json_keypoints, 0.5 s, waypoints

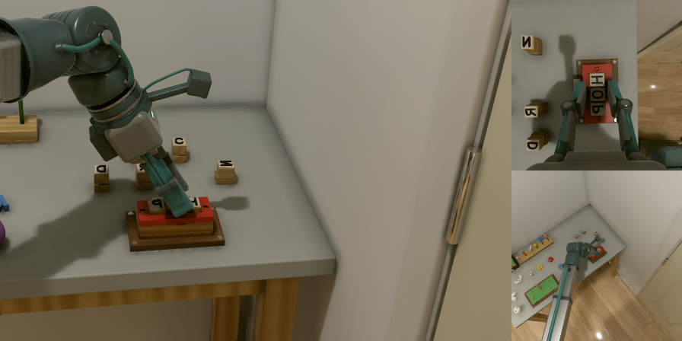R 709 525 56, 49 0 -87, 0 -100 0, 31. Camera 587 -300 605, 22 82 -52, 97 -21 7
{"arm": {"points": [650.9, 525.4, 161.0, 709.4, 550.3, 56.1, 709.4, 499.4, 56.4]}}

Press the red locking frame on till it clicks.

{"arm": {"points": [611.4, 495.9, 254.7, 670.6, 553.1, 149.9, 670.6, 437.4, 150.6]}}
